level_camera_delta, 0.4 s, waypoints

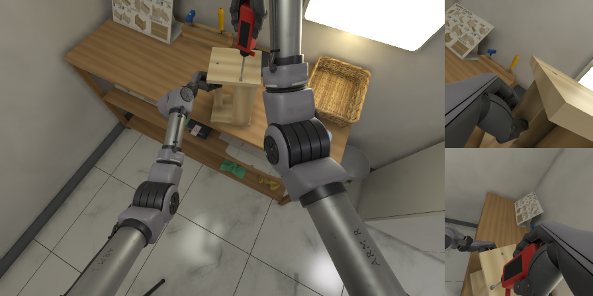R 54 321 468, -7 100 -6, -57 1 82, 34, tips 1 20 122, 22 65 124, 5 72 125, -13 77 121, -32 65 110. L -19 590 546, 88 41 25, 27 1 -96, 9, tips 15 -34 124, 21 -57 125, 5 -60 125, -12 -63 122, -29 -53 109. Base. Head 0 66. Camera 1545, 0 91 41, 100 0 0

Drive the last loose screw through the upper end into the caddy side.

R500505495499489500485t518549480i498479492m500484495r500493499l500500500 L500500499499499500491t510460478i498527486m500519489r500507498l500499500 B500500500
